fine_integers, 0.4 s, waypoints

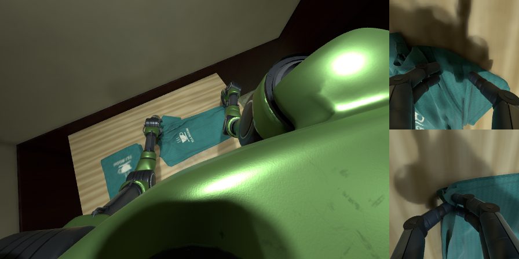R 443 -549 42, -22 1 -97, -97 6 22, 0, tips 0 -8 144, 12 4 146, -12 5 146. L 541 -1 37, -2 0 -100, 95 -30 -2, 45, tips 0 31 146, 12 -30 147, -12 -31 147. Base. Camera 82 -32 975, 31 -19 -93, -52 -85 0
44262,-54945,4218,20365,-21679,-2421,0,0,-834,14420,1151,426,14557,-1151,459,14555,54064,-89,3716,-25220,-18469,209,4451,0,3110,14573,1152,-3047,14659,-1152,-3055,14668,0,0,0

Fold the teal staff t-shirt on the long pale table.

44251,-54947,4224,20364,-21679,-2420,0,0,1797,12750,1151,-1621,13397,-1151,-1612,13379,53828,0,2791,-25222,-18466,202,4454,0,3089,14582,1151,-3027,14683,-1152,-3066,14662,16,4,1
